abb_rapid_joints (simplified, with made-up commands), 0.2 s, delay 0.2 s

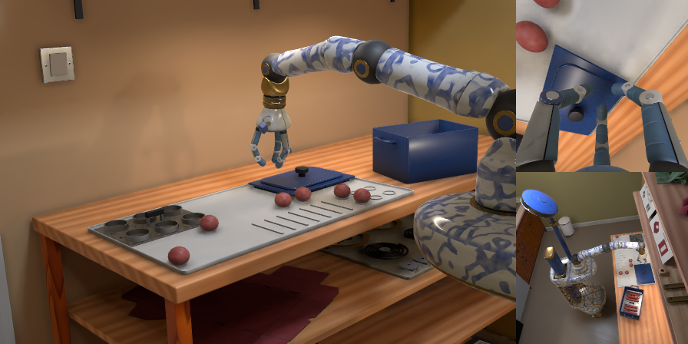R joints -5 67 -14 34 13 72 -2, 739 6 90, 12 -1 -99, 99 -2 12, 34, tips 0 -25 147, 21 13 147, -22 12 147. Torso joints 579. Base. Camera -553 1206 505, 72 -64 -25, -67 -74 -4
MoveAbsJ [-5.0,67.4,-14.4,34.4,13.2,72.2,-2.2], v10, fine, tool0;
g_MoveTo 33.6;
Set_thumb [0.0,-24.7,146.6];
Set_index [21.3,12.5,146.6];
Set_middle [-21.8,12.3,146.5];
Set_torso [579.3];
Set_base [0.0,0.0,0.0];

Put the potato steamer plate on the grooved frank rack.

MoveAbsJ [-5.1,67.2,-14.4,34.9,13.1,72.0,-2.3], v300, fine, tool0;
g_MoveTo 33.3;
Set_index [21.1,12.0,145.7];
Set_middle [-21.9,12.3,146.5];
Set_base [0.9,86.4,0.0];
